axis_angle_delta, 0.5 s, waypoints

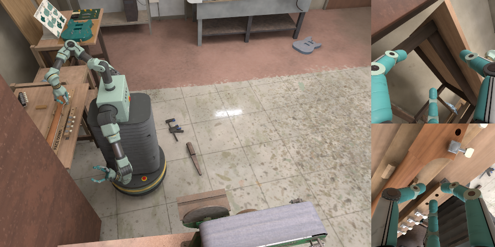R 426 -125 944, -2 -1 -100, -98 -22 2, 32, tips 0 -24 146, 21 13 147, -21 13 146. L 226 320 629, 82 -1 57, -56 -6 82, 104, tips 0 60 146, 52 -30 147, -52 -30 147. Base. Camera -398 1419 2339, -4 -66 -75, -100 9 -3

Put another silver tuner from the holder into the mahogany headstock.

right position: -4.3 11.3 -1.9; rotation: 0.04 -0.09 -0.99 12.4; gripper: 3.3; thumb: 0.0 0.1 0.0; index: 0.0 0.0 0.0; middle: -0.1 0.0 0.0
left position: 0.0 0.0 0.0; gripper: 10.4; thumb: 0.0 0.0 0.0; index: 0.0 0.0 0.0; middle: 0.0 0.0 0.0
base: 0.0 0.0 0.0
